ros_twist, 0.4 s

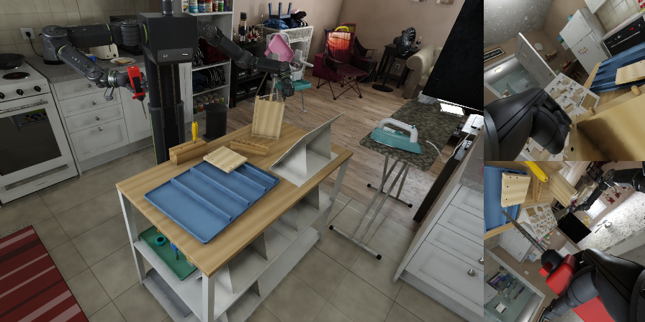R 510 -303 1237, 99 17 -1, -17 99 0, 30, tips 12 -1 106, 22 45 100, 4 38 100, -12 39 99, -24 48 90. L 485 483 1051, 28 -23 -93, -84 41 -35, 0, tips 18 -37 68, 14 -42 105, 5 -36 62, -8 -34 55, -19 -32 51. Base. Camera 1570 -584 1646, -66 49 -57, 55 83 7

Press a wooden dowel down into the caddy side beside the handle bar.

right_twist: {linear: {x: 0.005, y: 0.003, z: -0.001}, angular: {x: 0.00, y: 0.00, z: 0.00}}
right_gripper: {position: 0.015}
right_thumb: {thumb_x: 0.000, thumb_y: 0.000, thumb_z: 0.000}
right_index: {index_x: 0.000, index_y: 0.000, index_z: 0.000}
right_middle: {middle_x: 0.000, middle_y: 0.000, middle_z: 0.000}
right_ring: {ring_x: 0.000, ring_y: 0.000, ring_z: 0.000}
right_little: {little_x: 0.000, little_y: 0.000, little_z: 0.000}
left_twist: {linear: {x: 0.003, y: 0.002, z: 0.078}, angular: {x: 0.00, y: 0.00, z: 0.00}}
left_gripper: {position: 0.000}
left_thumb: {thumb_x: 0.000, thumb_y: 0.000, thumb_z: 0.000}
left_index: {index_x: 0.001, index_y: 0.002, index_z: -0.001}
left_middle: {middle_x: 0.000, middle_y: 0.000, middle_z: 0.000}
left_ring: {ring_x: 0.000, ring_y: 0.000, ring_z: 0.000}
left_little: {little_x: 0.000, little_y: 0.000, little_z: 0.000}
cmd_vel: {linear: {x: 0.000, y: 0.000}, angular: {z: 0.000}}
